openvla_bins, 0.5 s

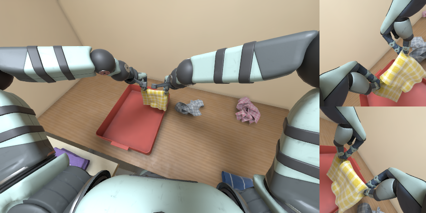R 32 -83 552, -14 54 83, -1 -84 54, 0, tips 13 29 106, 21 42 105, 7 42 105, -8 36 47. L -77 -99 562, 13 57 81, -31 80 -51, 0, tips 9 -31 105, 17 -38 104, 5 -43 105, -9 -36 47. Base. Head 5 55. Camera 638, 0 -57 -82

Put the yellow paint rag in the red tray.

103 99 150 138 137 150 0 128 128 128 128 128 128 128 128 128 128 128 128 104 93 155 137 143 145 0 128 128 128 128 128 128 128 128 128 128 128 128 128 128 128 128 128
